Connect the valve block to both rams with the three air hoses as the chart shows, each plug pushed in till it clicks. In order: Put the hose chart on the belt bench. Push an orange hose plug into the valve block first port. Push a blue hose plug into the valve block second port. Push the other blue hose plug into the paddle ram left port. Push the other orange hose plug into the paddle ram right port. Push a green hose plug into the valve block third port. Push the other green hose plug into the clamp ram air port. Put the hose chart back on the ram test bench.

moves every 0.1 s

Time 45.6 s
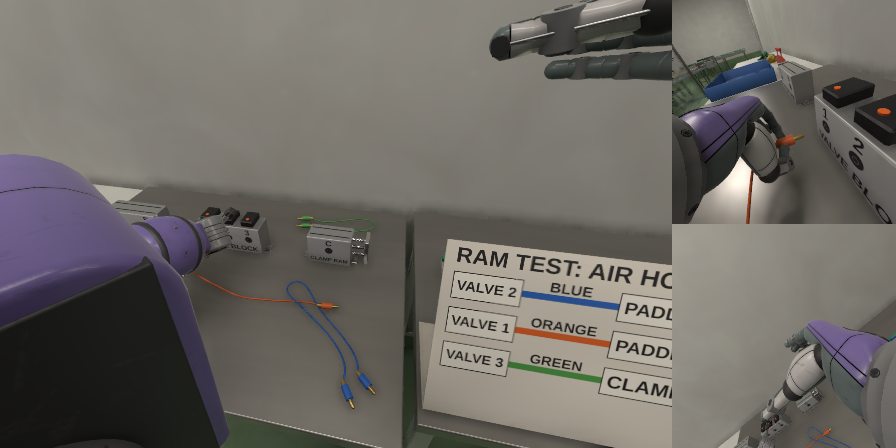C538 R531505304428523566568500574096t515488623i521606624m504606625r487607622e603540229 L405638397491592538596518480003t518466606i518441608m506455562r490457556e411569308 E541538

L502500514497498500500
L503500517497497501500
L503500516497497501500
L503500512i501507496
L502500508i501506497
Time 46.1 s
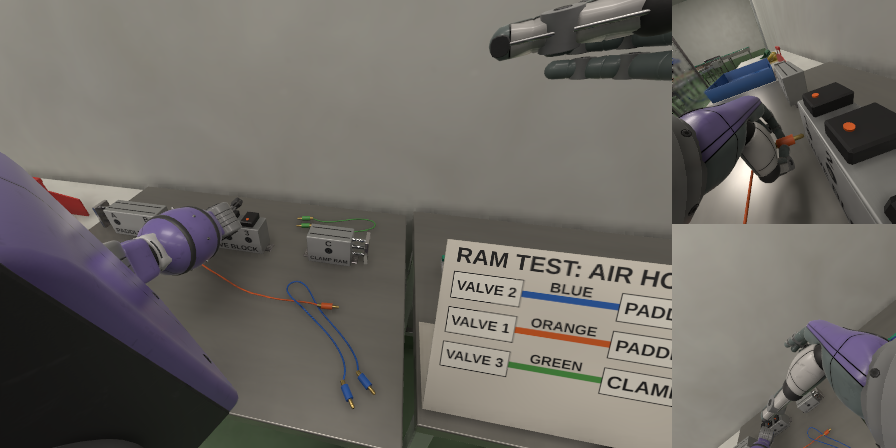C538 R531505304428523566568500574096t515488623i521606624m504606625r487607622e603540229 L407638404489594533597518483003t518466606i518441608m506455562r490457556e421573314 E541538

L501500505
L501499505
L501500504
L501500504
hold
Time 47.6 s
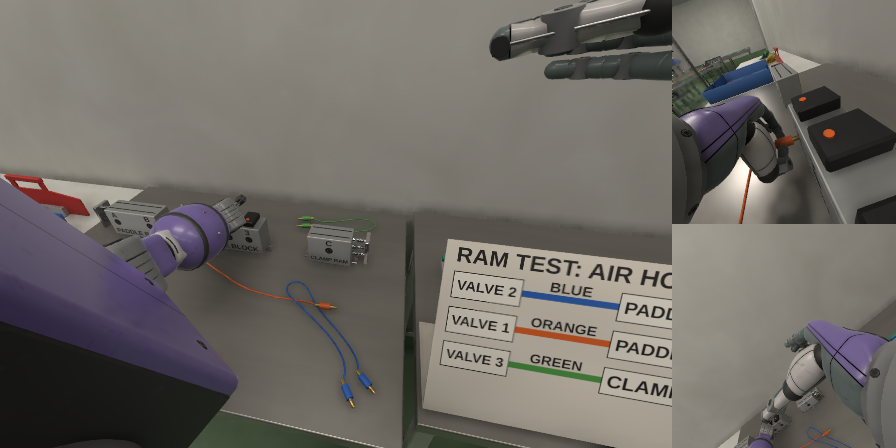C538 R531505304428523566568500574096t515488623i521606624m504606625r487607622e603540229 L408638409489594533597518484002t517465605i518442607m506455563r490457556e427574317 E541538

L506501509t504480488i505520486
L507500510t504478486i505522484
L507500512t504478487
Li505522485
L505500509t505479487
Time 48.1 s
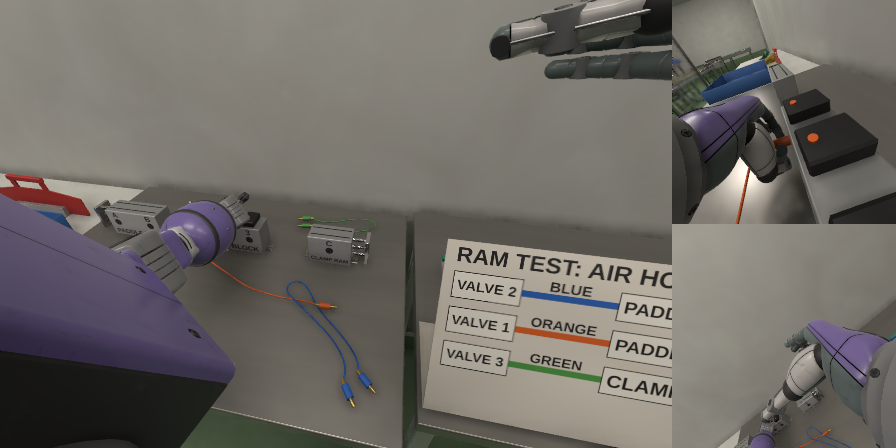C537 R531505303428523566568500574096t515488623i521606624m504606625r487607622e603540229 L409639411488594533597518484001t515464605i518441607m506455563r490457556e433574320 E541538

L505499508
L504499508
hold
hold
L503499504
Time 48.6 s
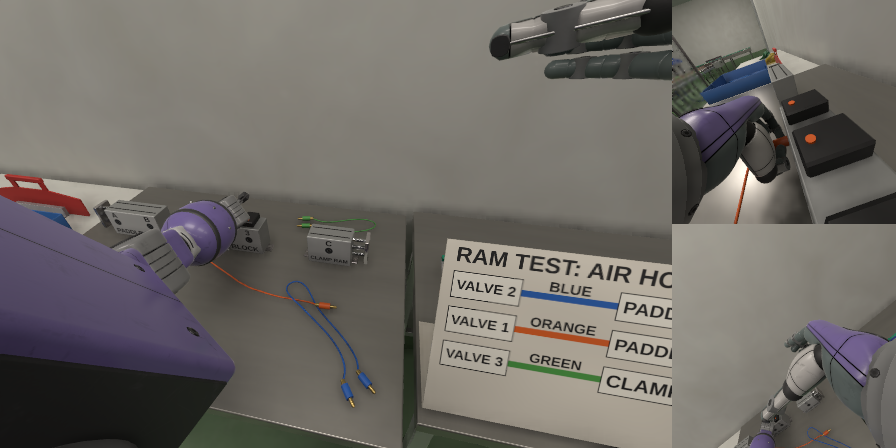C537 R531505304428523566568500574096t515488623i521606624m504606625r487607622e603540229 L408639412488593533597518485001t514464604i518441607m506455563r490457556e433574321 E541538

L502499502
L501500500
L500500499
L500500499
L500500499
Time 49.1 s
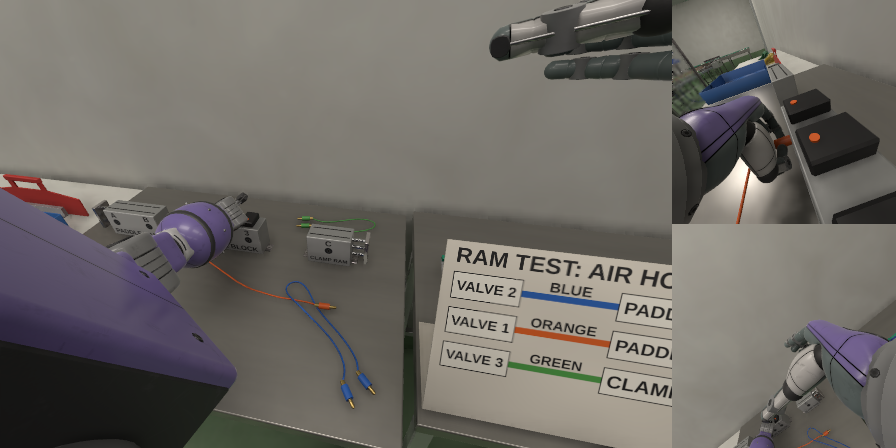C538 R531505304428523566568500574096t515488623i521606624m504606625r487607622e603540229 L408639410489593534597518484001t516464605i518442607m506455563r490457556e430574319 E541538

L500500499
Lt504480487i504521486m500500499
Lt503484491i503518490
Lt504482489i504520488
Lt502485491i502516490
Lt501495497i501506497
Lt500501500i500500499
Lt500501500i500499500
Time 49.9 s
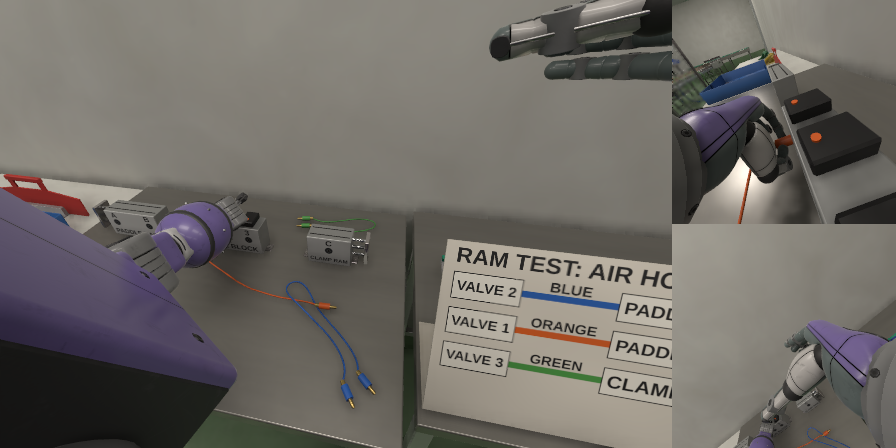C538 R531505304428523566568500574096t515488623i521606624m504606625r487607622e603540229 L408639410489594533597518483003t516466605i519440608m506455562r490457556e430574319 E541538

Lt499502500i499499499
Lt500502500i500499499
Lt500506501i499495499m500501502r500501502
Lt500509501i498492500m500502506r500501505
Lt500506500i498494500m500502507r500503506
Lt501502500m500501507r500502506
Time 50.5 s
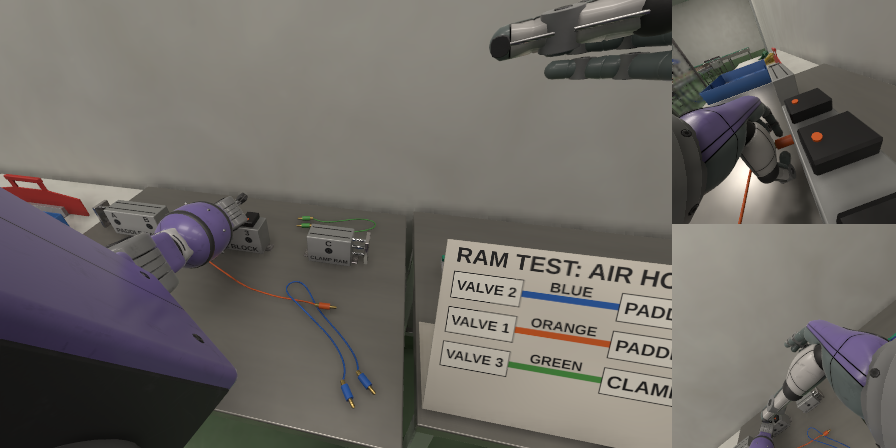C538 R531505304428523566568500574096t515488623i521606624m504606625r487607622e603540229 L408639410489594533597518483015t516475606i517432607m506457569r490459561e430574318 E541538

Lm500500506r500501505
L500500501
Lr500500502
Li500501500
Lm500500501
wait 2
